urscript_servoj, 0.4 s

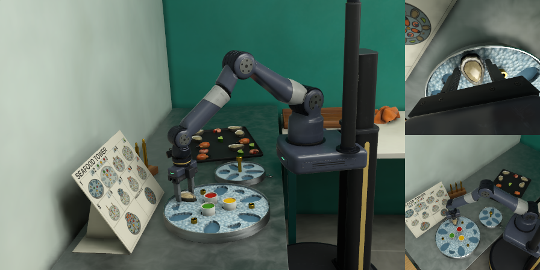R joints -24 64 61 0 55 67, 581 238 43, 0 0 -100, -68 -73 0, 61. Torso joints 543. Base. Camera 588 1719 761, -6 -95 -32, -99 8 -7
servoj([-0.4270, 1.1155, 1.0664, 0.0007, 0.9628, 1.1750])
rq_move(113)
set_torso([0.543])
set_base([0.000, 0.000, 0.0000])

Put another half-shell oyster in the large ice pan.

servoj([-0.3961, 1.0466, 1.1273, 0.0014, 0.9667, 1.1480])
set_base([0.000, 0.000, 0.0004])
